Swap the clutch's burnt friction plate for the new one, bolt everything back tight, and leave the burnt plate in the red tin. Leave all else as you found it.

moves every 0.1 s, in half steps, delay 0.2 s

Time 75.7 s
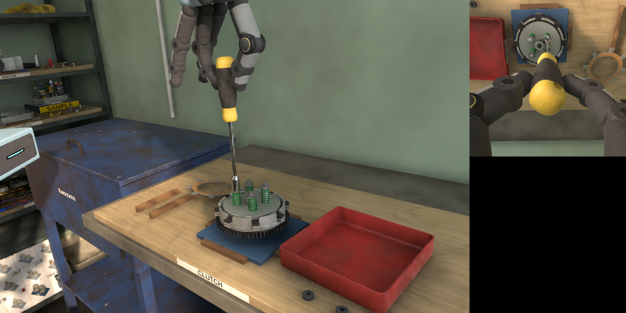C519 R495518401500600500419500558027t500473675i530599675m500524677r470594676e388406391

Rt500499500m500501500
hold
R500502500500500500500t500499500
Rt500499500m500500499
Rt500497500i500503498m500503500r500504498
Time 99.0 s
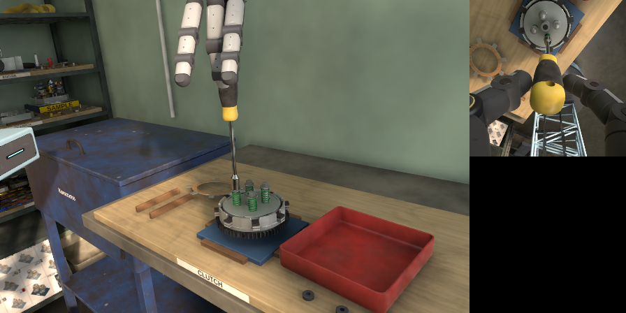C519 R495518400500600500473500404030t500472676i530624657m500525679r470625656e389405411

R499500498t500506498i500498502m500489496r500496504
Rt500511496i500494505m500481493r500493506
Rt500515495i500493506m500477491r500493506
R500500500500486500500t500514495i500492506r500492506
R500498500500452500500t500515495i500492506r500492506
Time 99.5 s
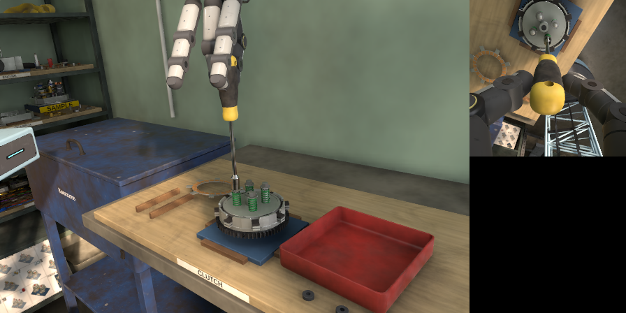C519 R495518400500600500471500404026t500473676i530620661m500523678r470619662e389405411

R500498500500424500500i500492506r500492506
R500500500500412500500i500492505r500492505
R500500500500410500500i500492505r500492505
R500500500500408500500i500492505r500492505
R500500500500410500500i500492505r500492505
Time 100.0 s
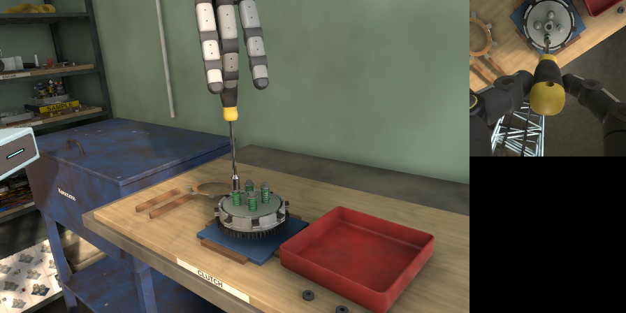C519 R495518400500600500532500405026t500474676i530607670m500523678r470607670e389405409

R500500500500410500500
R500500500500410500500
R501500502500410500500
R500500500500410500500
R500500500500410500500
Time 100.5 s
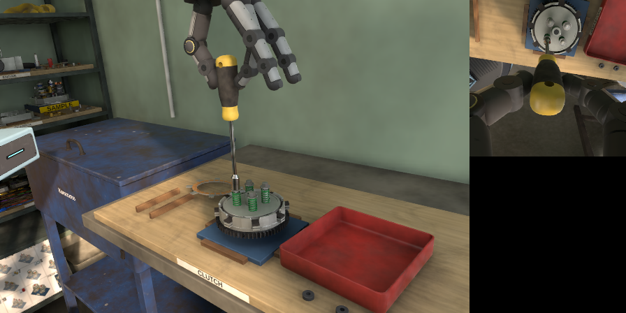C519 R495518400500600500591500459026t500474676i530600675m500523678r470600675e388405405

R500500500500410500500
R500500500500410500500
R501500502500410500500
R501500502500410500500
R500500500500410500500
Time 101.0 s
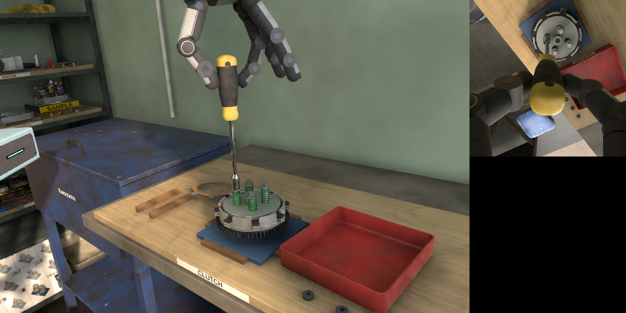C519 R495518401500600500592500539026t500474676i530600675m500523678r470600675e388405402

R500500500500410500500
R500500500500412500500
R498500501500412500500
R498500501500410500500
R498500501500410500500
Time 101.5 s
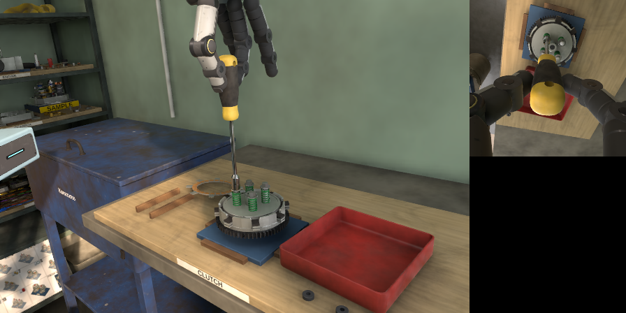C519 R495518401500600500536500593026t500474676i530600675m500523678r470600675e388405398

R499500498500410500500
R500500500500410500500
R500500500500424500500
R500500500500456500500
hold
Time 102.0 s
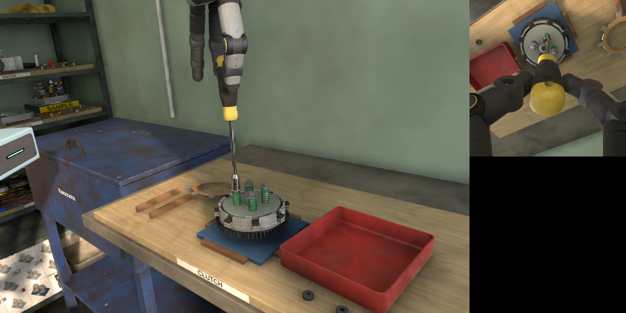C519 R495518401500600500459500591026t500474676i530600675m500523678r470600675e388405395

hold
R499494498
R500486500
R500478500
R500472500500504500500
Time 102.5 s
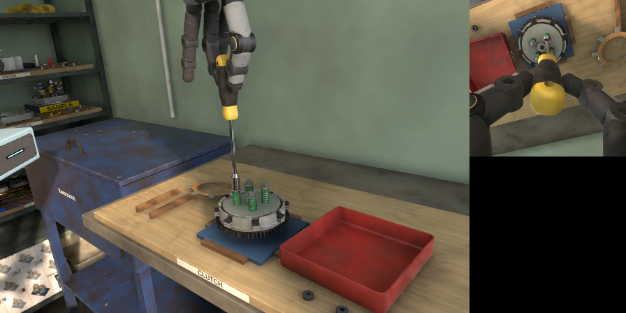C519 R495517401500600500453500588026t500474676i530600675m500523678r470600675e388405394

R500466500500516500500
R501464502500534500500
R501478504500556500500
R503492503500572500500
R505502503500580500500
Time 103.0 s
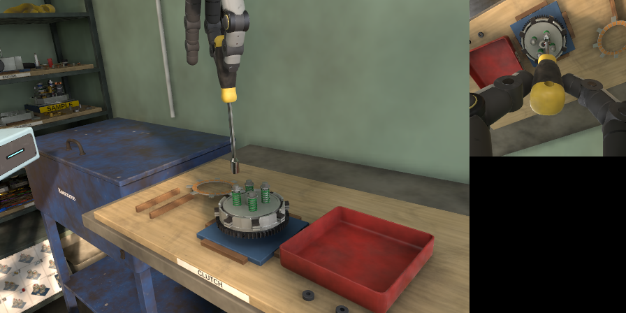C519 R495509401500600500475500597026t500474676i530600675m500523678r470600675e385404396

R503502503500582500500
R503502503500582500500
R503502503500582500500
R503502503500582500500
R504502505500582500500
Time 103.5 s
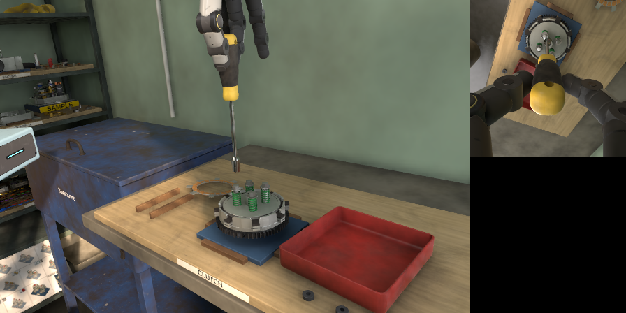C519 R496510402500600500547500588026t500474676i530600675m500523678r470600675e386404399

R504502505500582500500
R503502503500582500500
R503502503500582500500
R503502503500582500500
R503502503500582500500
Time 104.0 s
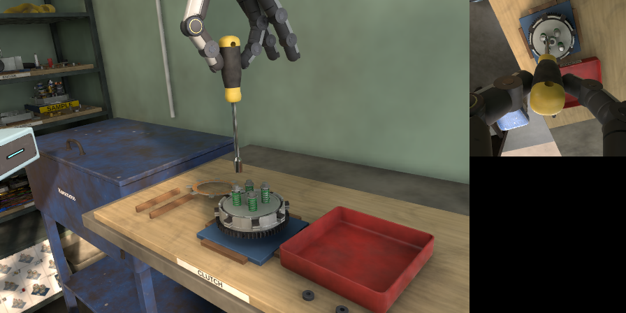C519 R497511403500600500594500533026t500474676i530600675m500523678r470600675e388404403

R502502506500582500500
R501502504500582500500
R503502503500582500500
R503502503499582498500
R503502503499584498500
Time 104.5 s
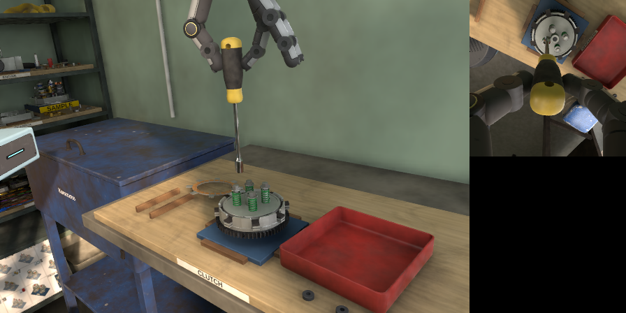C519 R498511404500600500592500460026t500474676i530600675m500523678r470600675e389405406

R504502505500584500500
R503502503500582500500
R503504503500582500500
R502502506500582500500
R503502503500582500500
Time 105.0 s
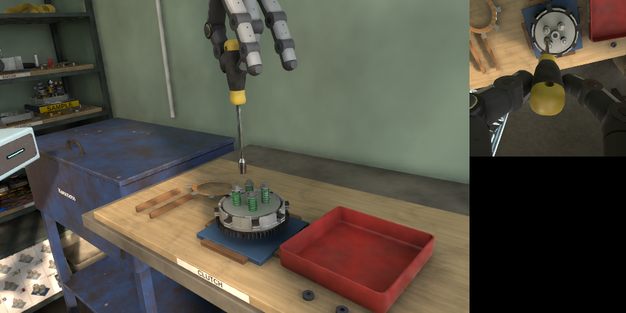C519 R499512405500600500540500408026t500474676i530600675m500523678r470600675e390405409

R505502503499582498500
R503500503499582498500
R503500503500582500500
R504502505500582500500
R503502503500582500500
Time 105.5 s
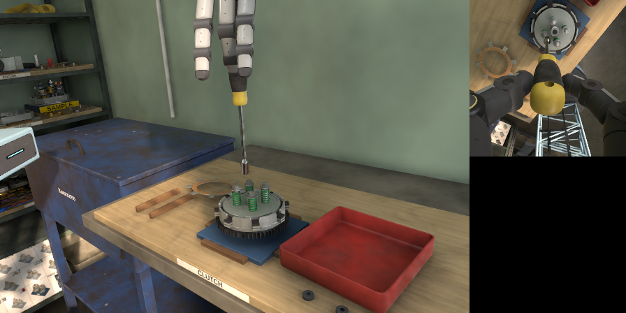C519 R500513406500600500467500406026t500474676i530600675m500523678r470600675e391406413

R503502503500582500500
R503502503500582500500
R506502505500582500500
R503502503499578498500e502502508
R503502503499564498500
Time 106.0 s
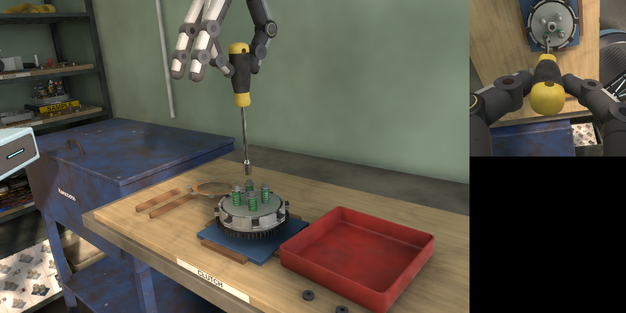C519 R501514407500600500412500453026t500474676i530600675m500523678r470600675e392407417

R500500500500546500500
R501498502500524500500
R501498502500508500500
hold
R499500498500500500500
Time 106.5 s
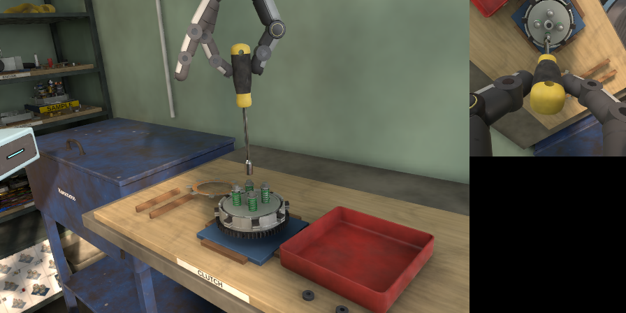C519 R501514408500600500401500487026t500474676i530600675m500523678r470600675e392407419

hold
hold
hold
R498506499
R497514497500502500500
R498514499
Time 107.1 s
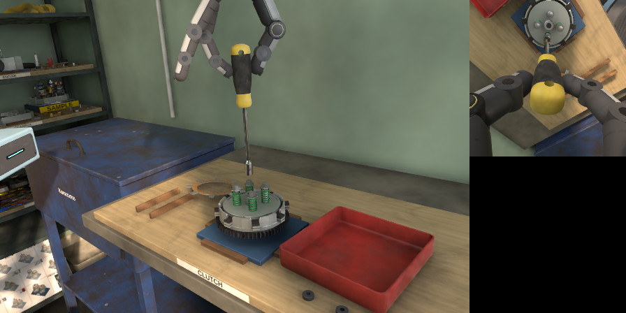C519 R501515407500600500401500487026t500474676i530600675m500523678r470600675e392407418

R499510498500494500500
R500508500500464500500
R499506498500434500500
R499504498500418500500
R499502498500414500500
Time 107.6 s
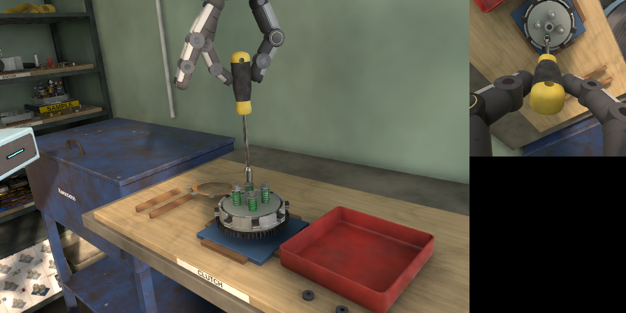C519 R501517407500600500407500465026t500474676i530600675m500523678r470600675e393407417

R502500499500414500500
R502502499500412500500
R502502499501412502500
R502502499501422502500
R502504499500466500500
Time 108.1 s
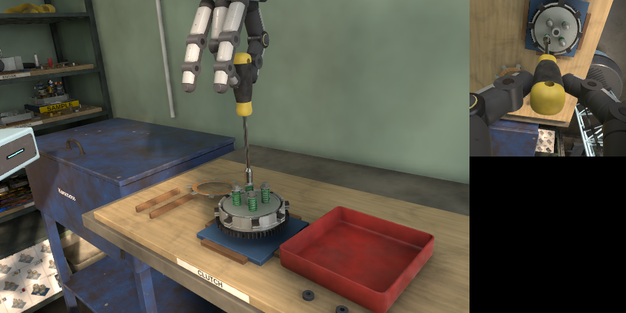C519 R501518407500600500459500409026t500474676i530600675m500523678r470600675e393407413

R500506500500510500500
R499506502500522500500
hold
hold
hold
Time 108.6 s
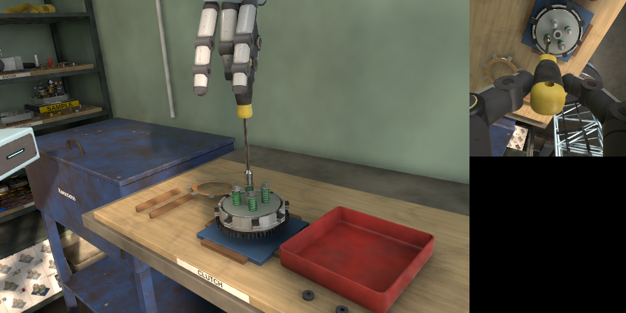C519 R501519407500600500466500406026t500474675i530600675m500523678r470600675e394407413

hold
R500500500500464500500
R500500500500430500500
R500500500500412500500
R500498500500412500500
R500498500500412500500
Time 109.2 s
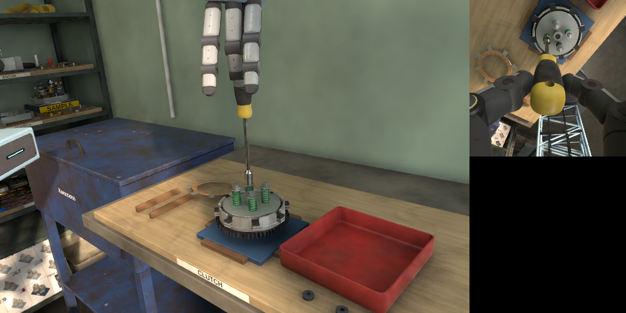C519 R501519407500600500497500400026t500474675i530600675m500523678r470600675e394407411

R500498500500412500500
R501498502500412500500
R501498502500412500500
R500498500500412500500
R500498500500412500500
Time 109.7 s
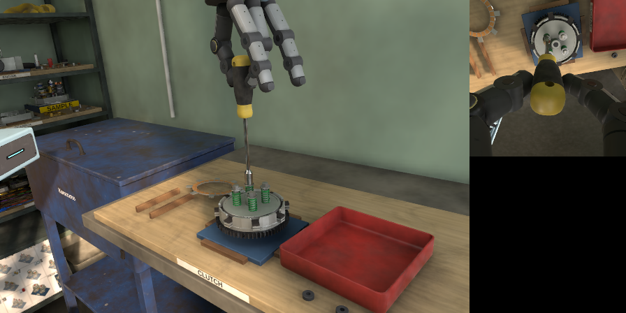C519 R501519407500600499570499428026t500474675i530600675m500523678r470600675e394407407

R500498500500412500500
R500498500500412500500
R500498500501412502500
R498498501501412502500
R500500500500412500500
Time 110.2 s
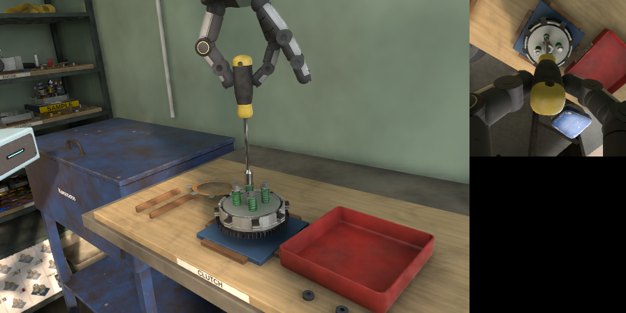C519 R501518407500600500600500500026t500474675i530600675m500523678r470600675e394407403

R498498501500412500500
R498498501500412500500
R500500500500412500500
R500498500500412500500
R501498502500410500500
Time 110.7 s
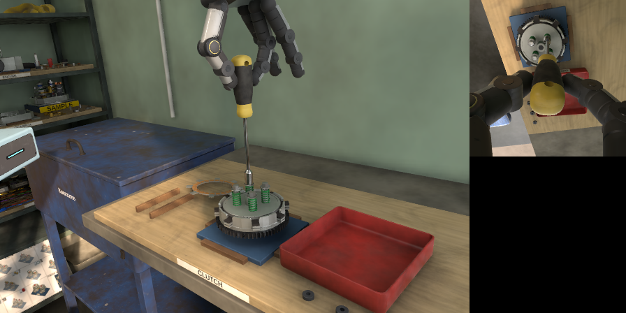C519 R501518407500600500570500572026t500474675i530600675m500523678r470600675e394407399

R500500500500410500500
R498500501500410500500
R498500501500408500500
R500500500500408500500
R499500498500408500500
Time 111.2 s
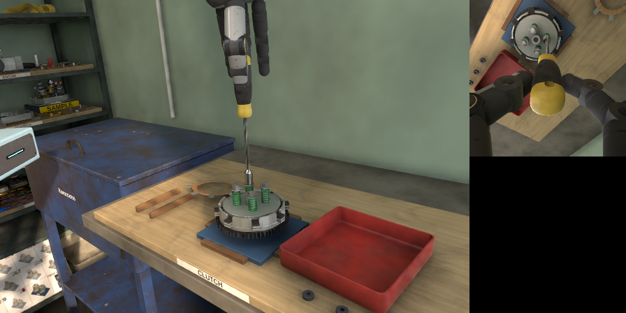C519 R501518408500600500496500600026t500474675i530600675m500523678r470600675e394408394

R499500498500408500500e504506470
R498498501500408500500
R499498498500408500500
R500500500500408500500
R500500500500424500500t500508497m500488496
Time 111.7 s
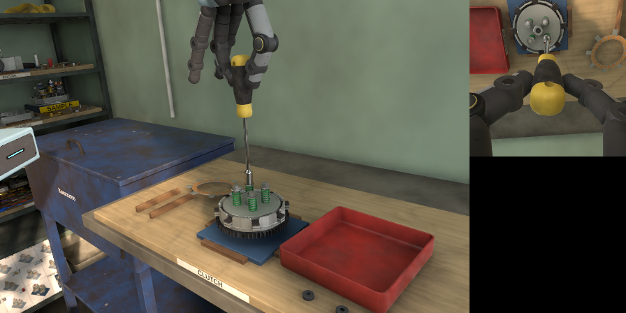C519 R501518407500600500423500564026t500474676i530600675m500523678r470600675e394409387

R500500500500460500500t500501500m500499500
R500500500500488500500t500499500m500501500
hold
Rt500499500
Rt500499500m500501500
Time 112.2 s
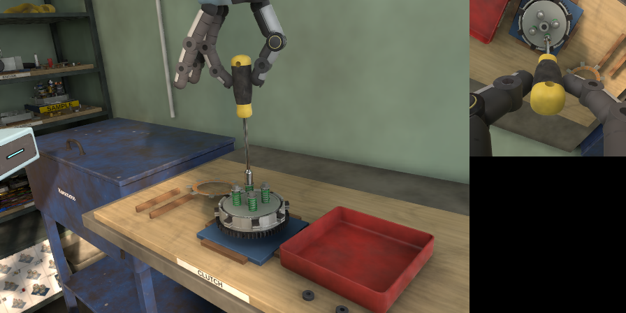C519 R501518407500600500403500525029t500473676i530600675m500525678r470600675e395410384

Rt500495500m500504500
Rt500493500i500512493m500507500r500512493
Rt500495500i500515491m500505500r500515491
Rt500498500i500513491r500513491
Ri500508494r500509493
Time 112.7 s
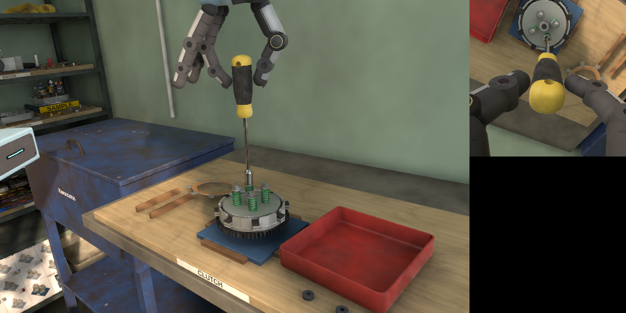C519 R501518407500600500403500526041t500467676i530609669m500531678r470609670e395410384

Ri500506496r500508493
Ri500507494r500510492
hold
Ri500508493r500505496
R500500500500516500500i500507494
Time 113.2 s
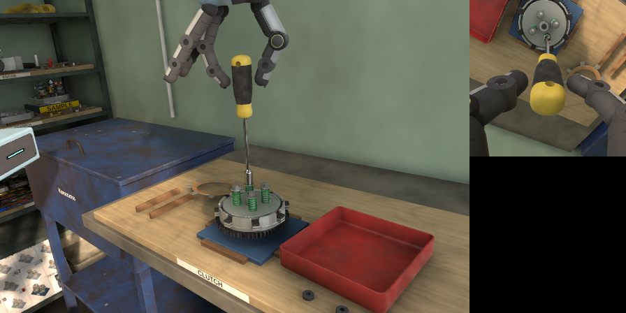C519 R501518407500600500403500526042t500466676i530618663m500531678r470623658e395410384

R500500500500550500500
R500498500500578500500
R500498500500590500500
R500500500500592500500
R500500500500592500500
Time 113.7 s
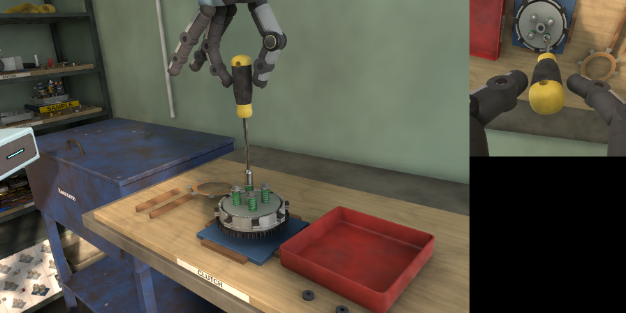C519 R501518408500600500426500567042t500466676i530624657m500531678r470625657e394409388

R500500500500590500500
R500498500500590500500
R500500500500590500500
R502500499500590500500
R500500500500590500500
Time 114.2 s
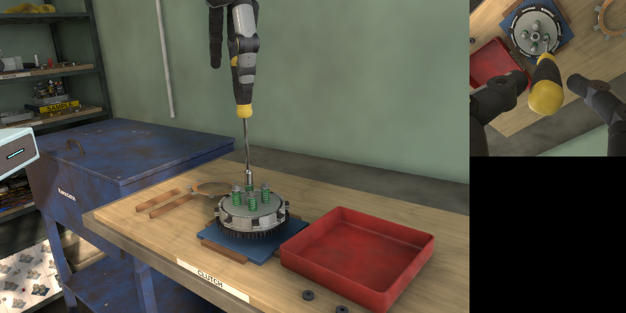C519 R501518408500600500499500600042t500466676i530624657m500531678r470625657e394408394

R502500499500590500500
R500500500500590500500
R500500500500590500500
R499498498500590500500
R499498498500590500500
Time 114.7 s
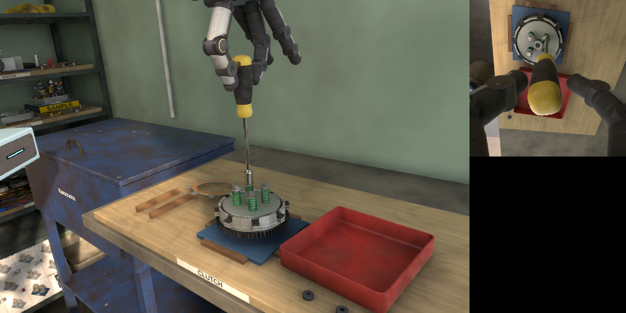C519 R502518408500600500573500569042t500466676i530624657m500531678r470625657e394407399

R499500498500590500500
R500500500500590500500
R500500500500590500500
R500498500500590500500
R499500498500590500500
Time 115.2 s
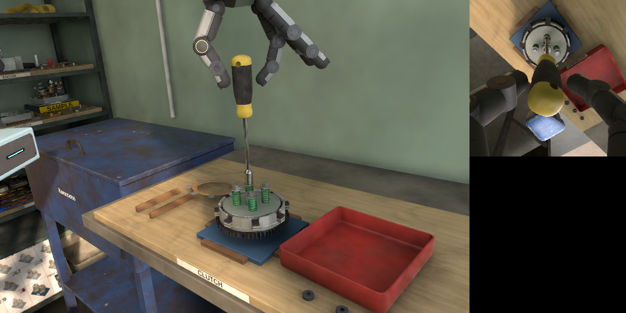C519 R502518407500600500600500494042t500466676i530624657m500531678r470625657e394407403

R500500500500590500500
R499500498500590500500
R500500500500590500500
R498500501500590500500
R498500501500590500500
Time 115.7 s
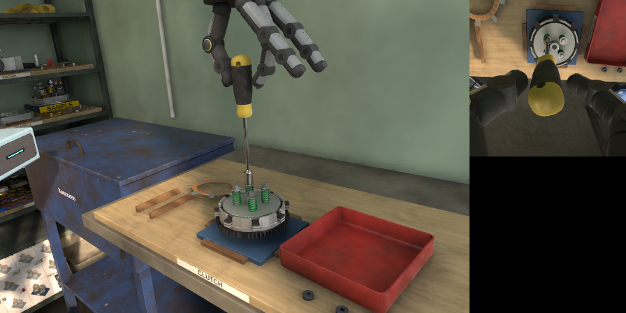C519 R502518407500600500563500423042t500466676i530624657m500531678r470625657e394407408

R500498500500590500500
R500498500500590500500
R500500500498588501500
R498500501498590501500
R500500500500590500500
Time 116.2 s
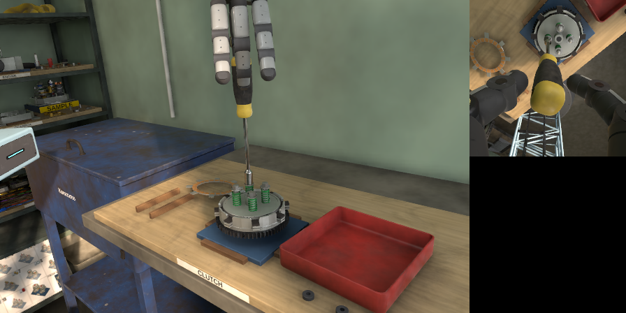C519 R501518407500600500487500401042t500466676i530624657m500531678r470625657e394407412

R499500498500590500500
R499500498500590500500
R498500501500590500500t500501500m500498500
R498500501500590500500t500505500m500495500
R500500500500590500500t500508500m500494500e501500512
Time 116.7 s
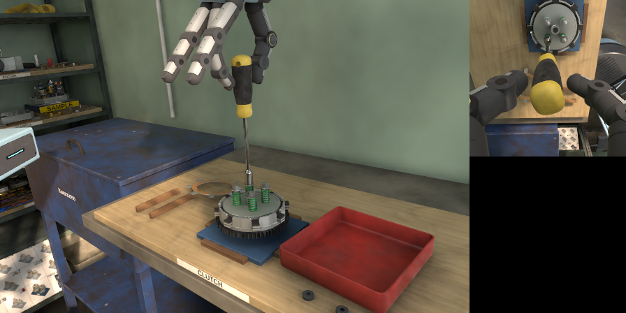C519 R501518407500600500419500442041t500466676i530624657m500531678r470625657e394407417

R500500500498574501500t500505500m500494500
R500500500498540501500t500505500m500494500
Rt500502500m500496499
Rt500507498i500496504m500489496r500497502
Rt500513495i500493506m500481492r500493506
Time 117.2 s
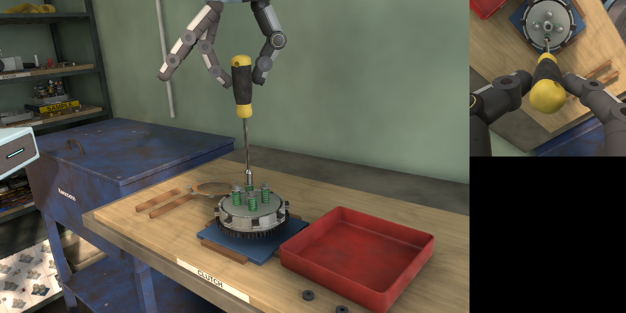C519 R501518407500600500401500489030t500472676i530624657m500525679r470625657e394407419

R500500500500482500500t500515494m500478491r500492506
R500500500500448500500t500515495i500492506m500478492r500492506
R499500498500422500500i500492506r500492506
R499500498500410500500i500492506r500492505
R500500500500408500500i500492505r500492505
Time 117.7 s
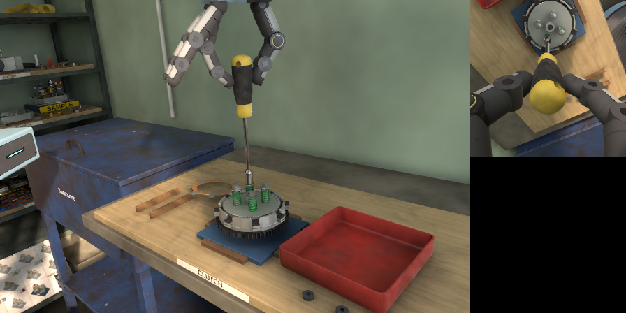C519 R501518407500600499409499458027t500473675i530615665m500524678r470614665e394407417

R500500500500410500500i500492505r500492505
R500500500502410499500i500492505r500492505
R499500498500410500500i500492505r500492505
R499500498500410500500r500492504
R500500500500410500500
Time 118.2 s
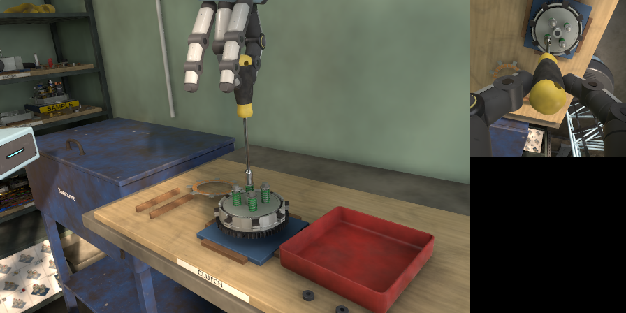C519 R501518407500600499469500405027t500473675i530603673m500524678r470602673e394407413

R502500499501410502500
R502500499501410502500r500497501
R502500501500410500500
R500500500500408500500
R498500501500408500500
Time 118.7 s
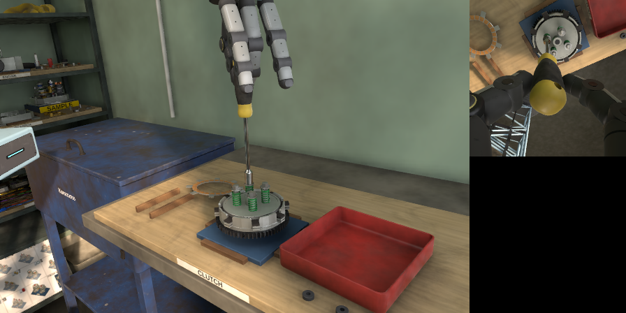C519 R502518407500600500548500412027t500473675i530599675m500524678r470595676e394407409

R500500500500410500500
R500500500500410500500
R500500500500410500500
R500500500501410502500
R501500502501410502500
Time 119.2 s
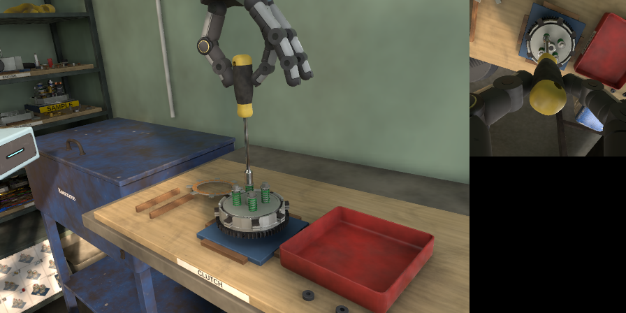C519 R501518407501600499597499476027t500473675i530599675m500524678r470595676e394407405

R500500500500410500500
R500500500500410500500
R498500501500410500500
R500500500500410500500
R500500500500410500500
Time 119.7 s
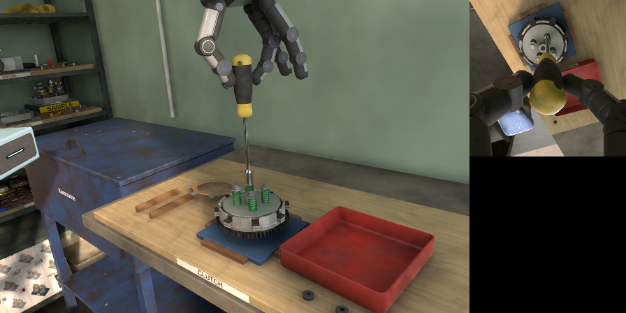C519 R501518408500600500584500554027t500473675i530599675m500524678r470595676e394407400

R500500500501410502500
R500500500501408502500
R498500501500408500500
R498500501500410500500
R500500500500410500500
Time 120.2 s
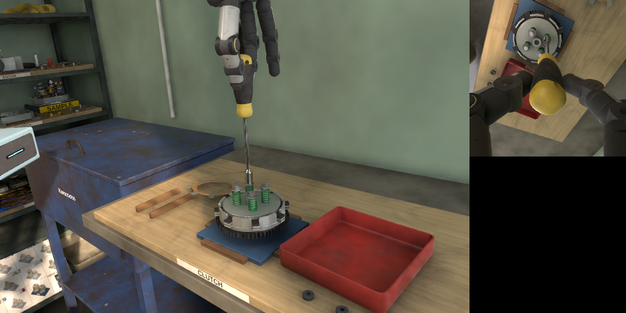C519 R501518407500600500517500598027t500473675i530599675m500524678r470595676e394407396

R500500500500410500500
R499500498500410500500
R498500501500410500500e502506472
R500500500500410500500
R499500498500410500500
